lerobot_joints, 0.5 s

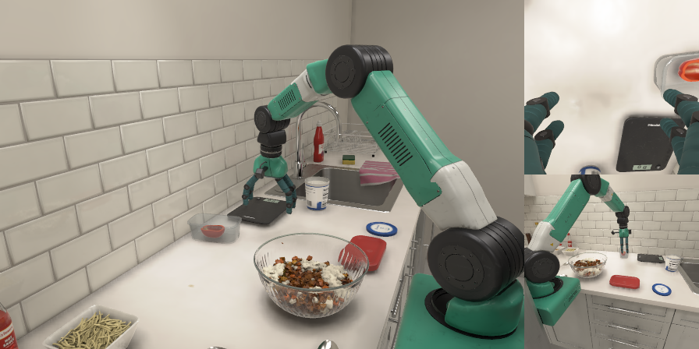R joints 26 36 83 -3 53 -31, 570 -261 135, 10 -9 -99, 99 12 9, 115, tips 18 -66 147, 18 65 147, -18 66 147, -18 -66 147. Torso joints 832. Camera 113 645 518, 45 -85 -28, -89 -46 -2
{"j1.pos": 26.1, "j2.pos": 36.5, "j3.pos": 83.4, "j4.pos": -2.8, "j5.pos": 52.6, "j6.pos": -31.4, "grip.pos": 91, "thumb_x.pos": 18.4, "thumb_y.pos": -65.7, "thumb_z.pos": 146.9, "index_x.pos": 18.4, "index_y.pos": 65.3, "index_z.pos": 146.8, "middle_x.pos": -18.4, "middle_y.pos": 65.7, "middle_z.pos": 146.8, "ring_x.pos": -18.4, "ring_y.pos": -65.9, "ring_z.pos": 146.6, "t1.pos": 831.7}

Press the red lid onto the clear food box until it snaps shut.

{"j1.pos": 38.6, "j2.pos": 27.6, "j3.pos": 98.8, "j4.pos": 6.3, "j5.pos": 54.7, "j6.pos": -45.9, "grip.pos": 92, "thumb_x.pos": 18.4, "thumb_y.pos": -66.1, "thumb_z.pos": 146.7, "index_x.pos": 18.4, "index_y.pos": 65.7, "index_z.pos": 146.8, "middle_x.pos": -18.4, "middle_y.pos": 65.7, "middle_z.pos": 146.7, "ring_x.pos": -18.4, "ring_y.pos": -66.2, "ring_z.pos": 146.5, "t1.pos": 831.7}
